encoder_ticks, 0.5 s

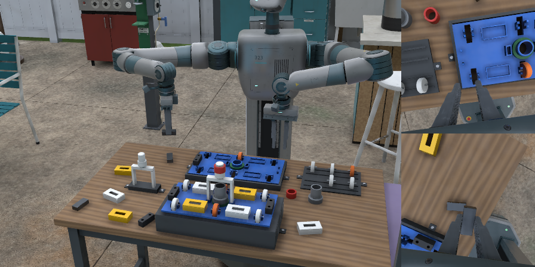R joints 71 88 -66 137 -88 94 -48, 365 -437 125, 0 -1 -100, -99 -13 0, 25. L joints 102 20 -103 121 95 -76 88, 465 25 113, 0 -1 -100, -18 -98 0, 32. Torso joints 651. Base. Camera 2179 -74 994, -89 -11 -44, -11 99 -4
2854,3045,1293,3610,1050,3118,1505,25,3213,2280,875,3420,3131,1180,3050,32,651,0,0,2048

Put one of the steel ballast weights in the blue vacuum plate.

2912,2782,1260,3637,1048,3185,1884,15,3217,2493,839,3473,3107,1166,2890,32,653,0,0,2048
